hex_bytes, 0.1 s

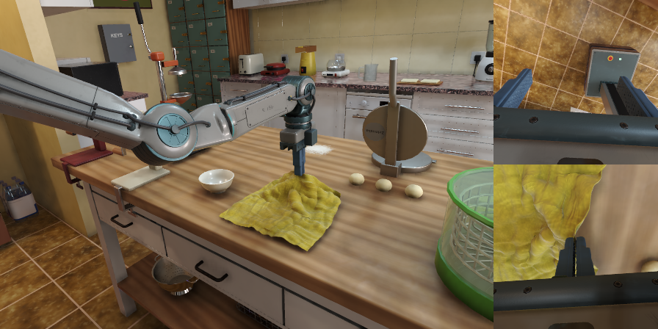R 118 346 771, 2 100 -1, 58 -1 81, 2. L -902 91 965, 0 100 0, 92 0 -38, 110. Camera 427, -2 38 92, 100 6 0

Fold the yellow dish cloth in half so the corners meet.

8007337837D9809803FFF801800800800800800000
